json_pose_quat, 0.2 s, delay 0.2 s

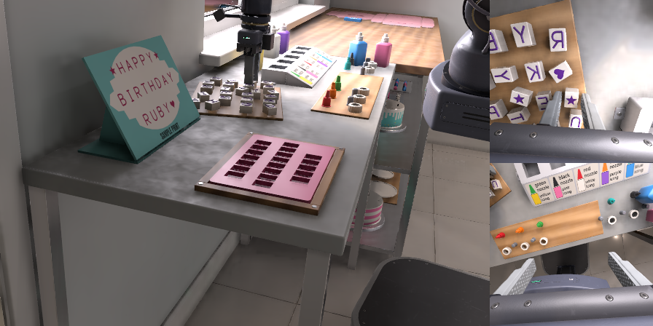R 365 -96 269, 0 0 -100, 0 -100 0, 110. L 566 148 26, 0 0 -100, 17 -99 0, 29. Camera 16 1236 322, 42 -82 -39, -88 -48 6
{"right": {"position": [0.365, -0.096, 0.269], "rotation": [0.000, 1.000, 0.000, -0.001], "gripper": 0.110}, "left": {"position": [0.566, 0.148, 0.026], "rotation": [0.001, -0.996, -0.086, 0.000], "gripper": 0.029}}

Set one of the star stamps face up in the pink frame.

{"left": {"position": [0.566, 0.149, 0.026], "gripper": 0.013}}
